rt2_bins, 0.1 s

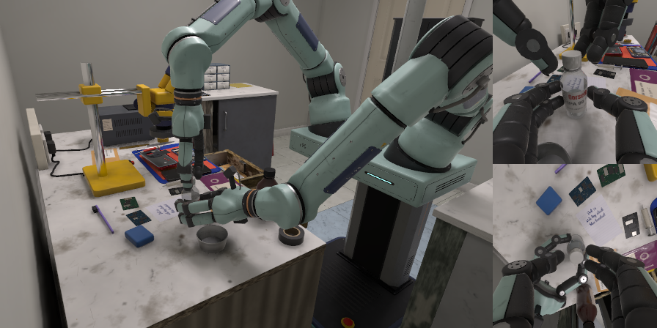R 688 -52 132, 0 0 -100, -56 -83 0, 36, tips 0 -30 176, 15 28 178, -15 29 178. L 684 -47 57, 34 -87 -34, -93 -37 0, 40, tips 0 32 177, 15 -31 178, -15 -30 178. Camera 975 577 459, -54 -75 -39, -82 57 5

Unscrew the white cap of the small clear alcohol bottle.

0 128 128 128 128 128 128 190 128 128 128 128 128 128 128 128 128 128 128 128 128 128 128 215 128 119 125 128 134 127 128 134 127
